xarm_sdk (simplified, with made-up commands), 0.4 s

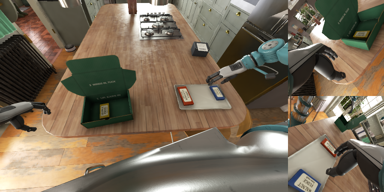R 350 -525 1047, 17 -3 -98, 23 97 1, 61, tips 15 9 124, 21 85 126, 4 85 125. L 398 342 1058, 0 0 -100, -87 50 0, 60, tips 15 -9 124, 21 -84 125, 4 -84 126. Base. Head -18 55. Camera 102 -22 1475, 55 -18 -82, -31 -95 0
right.set_servo_cartesian([349.5, -525.3, 1046.6, 179.5, 9.9, 166.5])
right.set_gripper_position(542)
right.move_thumb(15.2, 8.5, 124.4)
right.move_index(21.1, 84.7, 125.7)
right.move_middle(3.7, 84.7, 125.2)
left.set_servo_cartesian([398.4, 342.3, 1057.5, -179.9, 0.0, -119.8])
left.set_gripper_position(529)
left.move_thumb(14.7, -9.5, 124.1)
left.move_index(20.7, -84.3, 125.4)
left.move_middle(4.0, -84.2, 125.6)
base.move(0.0, 0.0, 0.0)
head.move(-18.1, 54.9)

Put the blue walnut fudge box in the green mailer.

right.set_servo_cartesian([340.0, -597.5, 1009.0, 180.1, 10.0, 165.4])
right.set_gripper_position(544)
right.move_thumb(15.2, 8.3, 124.4)
right.move_index(21.0, 84.5, 125.7)
right.move_middle(3.7, 84.5, 125.2)
left.set_servo_cartesian([398.5, 342.3, 1057.6, -179.9, 0.1, -119.8])
left.set_gripper_position(532)
left.move_thumb(14.8, -9.2, 124.1)
left.move_index(20.6, -84.5, 125.5)
left.move_middle(4.0, -84.4, 125.7)
base.move(0.0, 0.1, 0.0)
